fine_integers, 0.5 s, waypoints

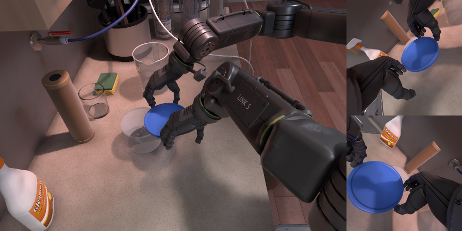R 609 -235 1029, -1 0 -100, 99 13 -1, 48, tips 11 10 104, 17 71 105, 3 70 105, -10 71 102, -23 73 92. L 550 -108 1030, -1 1 -100, -100 9 1, 50, tips 13 -8 104, 18 -70 105, 3 -70 105, -10 -71 102, -23 -73 92. Camera 522 270 1506, 9 -69 -72, -100 -6 -7
60890,-23530,102904,-20659,-23586,73,4812,1109,968,10448,1666,7125,10510,315,6955,10495,-1044,7094,10226,-2300,7296,9194,54979,-10815,103025,21219,-23135,-181,4972,1290,-781,10424,1761,-6996,10532,326,-7030,10488,-1044,-7127,10219,-2289,-7277,9193

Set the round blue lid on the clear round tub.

68286,-25234,101602,-20798,-23538,9,4020,1249,1412,10388,1790,6708,10534,317,6902,10497,-1048,7155,10225,-2269,7324,9164,62619,-12757,101609,20975,-23346,-29,5263,1316,-803,10412,2057,-7596,10533,324,-7119,10551,-1047,-7110,10218,-2264,-7230,9160
